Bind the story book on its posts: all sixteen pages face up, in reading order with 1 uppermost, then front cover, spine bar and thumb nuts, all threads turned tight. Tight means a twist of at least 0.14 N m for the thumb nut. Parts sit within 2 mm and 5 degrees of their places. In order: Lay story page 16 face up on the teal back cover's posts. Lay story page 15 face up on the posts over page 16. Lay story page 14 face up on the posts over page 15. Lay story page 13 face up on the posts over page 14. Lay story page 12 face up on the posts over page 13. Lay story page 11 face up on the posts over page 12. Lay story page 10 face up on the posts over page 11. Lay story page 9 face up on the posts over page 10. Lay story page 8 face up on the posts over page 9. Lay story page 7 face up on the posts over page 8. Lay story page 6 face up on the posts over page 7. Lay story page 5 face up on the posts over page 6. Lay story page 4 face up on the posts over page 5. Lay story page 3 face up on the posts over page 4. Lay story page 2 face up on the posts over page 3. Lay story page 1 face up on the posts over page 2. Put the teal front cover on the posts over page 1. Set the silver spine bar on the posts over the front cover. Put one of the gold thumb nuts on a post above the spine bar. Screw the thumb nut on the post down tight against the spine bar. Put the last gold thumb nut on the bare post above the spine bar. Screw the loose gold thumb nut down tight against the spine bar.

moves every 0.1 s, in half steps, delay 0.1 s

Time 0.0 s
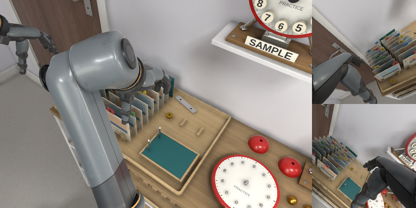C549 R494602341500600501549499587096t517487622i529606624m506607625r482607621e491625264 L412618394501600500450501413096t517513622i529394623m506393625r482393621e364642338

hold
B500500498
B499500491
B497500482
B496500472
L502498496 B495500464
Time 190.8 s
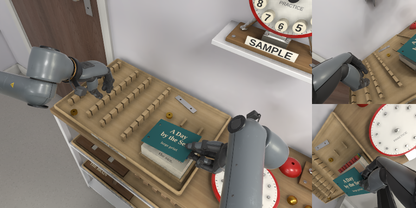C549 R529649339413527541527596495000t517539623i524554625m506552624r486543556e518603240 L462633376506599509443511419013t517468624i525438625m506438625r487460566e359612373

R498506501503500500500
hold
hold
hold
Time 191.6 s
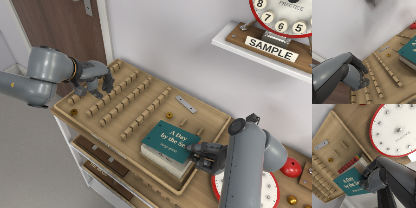C549 R529651340412526541526596496000t517539623i524554625m506552624r486543556e518604241 L462633376506599509443511419013t517468624i525438625m506438625r487460566e359612373

R500510500500500500500
R500510500
R500510500
hold
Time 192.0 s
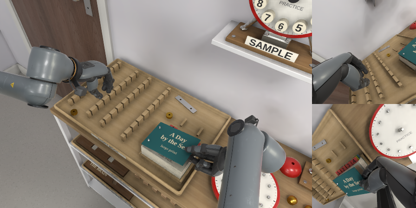C549 R529653340412526540527596496000t517539623i524554625m506552624r486543556e517605242 L462633376506599509443511419013t517468624i525438625m506438625r487460566e359612373

hold
hold
R499500498t503516494i499490496m500493497
R499500498499500498500t499500500i500499500m500499500
R499498498498500497500t500499500i500501500m500501500
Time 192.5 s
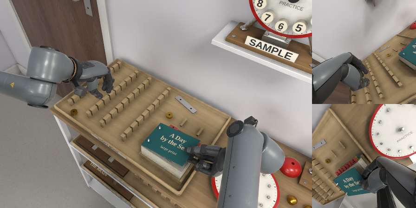C549 R529654339412526540527596495000t517538623i524554625m506553624r486543556e517605242 L462633376506599509443511419013t517468624i525438625m506438625r487460566e359612373

R496498498t500499500i500502500m500502500
R496498498499500498500t500499499i500502499m500502499
R499500498498500497500t500498500i500503500m500503500
R500500497493500490500t500494500i501507500m500507500r500498504
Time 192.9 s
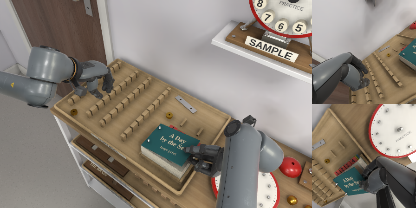C549 R529654339413529540529596494003t517536623i524556625m506555624r486543556e517605241 L462633376506599509443511419013t517468624i525438625m506438625r487460566e359612373

R504502495488500484500t500496500i501505500r500497506
R510504493485500479500t500498500r500498507
R513506491484500477500r500499506e508478501
R516504488486500481500r500500504
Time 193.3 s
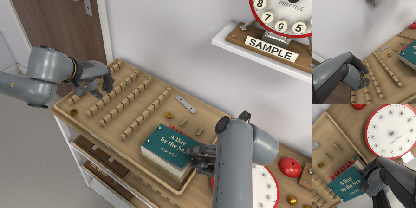C549 R531656338419545536543589484013t517532623i525562625m506562624r487540564e519602241 L462633376506599509443511419013t517468624i525438625m506438625r487460566e359612373

R521500485491500487500t500497500i500503500m500503500r500500503
R524492478495500494500t500491500i501508500m500509500
R527484468t500486500i501514500m500514500
R530474453t500487500i501513500m500513500
